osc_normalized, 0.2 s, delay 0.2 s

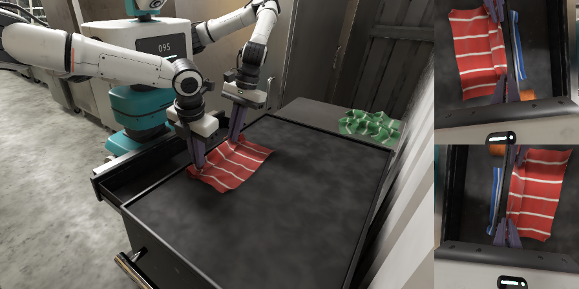R 403 -139 988, -10 21 -97, 99 0 -10, 6. L 404 28 991, -10 -20 -97, -100 0 10, 6. Base. Camera 780 -538 1382, -52 67 -53, 79 61 0

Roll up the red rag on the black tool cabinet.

[0.010, -0.001, 0.037, 0.002, 0.184, -0.002, 1.00, 0.010, -0.001, 0.042, -0.003, 0.184, 0.002, 1.00, 0.000, 0.000, 0.000]
